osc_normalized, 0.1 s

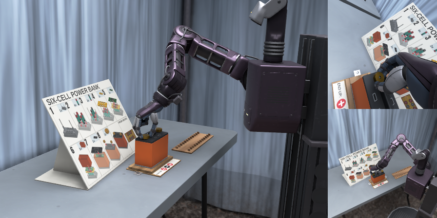R 457 40 123, -1 0 -100, 97 25 -1, 18, tips 12 25 104, 20 57 105, 5 55 105, -8 34 51, -17 33 47. Base. Camera 356 1251 505, 4 -97 -23, -100 -4 3

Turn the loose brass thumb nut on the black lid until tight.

[0.000, 0.000, -0.005, -0.013, 0.005, -0.318, 0.92, 0.006, 0.012, -0.006, 0.000, 0.000, 0.000, 0.000, -0.007, -0.003, -0.006, -0.001, -0.007, 0.000, 0.000, 0.000, 0.000, 0.000, 0.000]
